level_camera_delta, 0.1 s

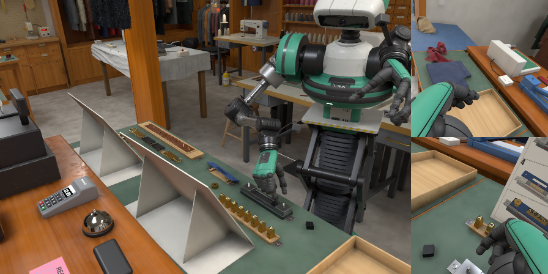R 197 590 840, 35 90 -26, -58 -1 -81, 21, tips 15 22 124, 15 72 126, 6 43 74, -10 41 65, -22 40 58. L 371 274 724, -73 63 -27, -38 -4 92, 96, tips 15 12 123, 21 -106 124, 4 -106 125, -13 -107 122, -28 -104 102. Camera 1499, -2 42 91, 100 5 0

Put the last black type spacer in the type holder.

R513498479499479500499t500500500i500500500m500500500r500499501l501500501 L500500500
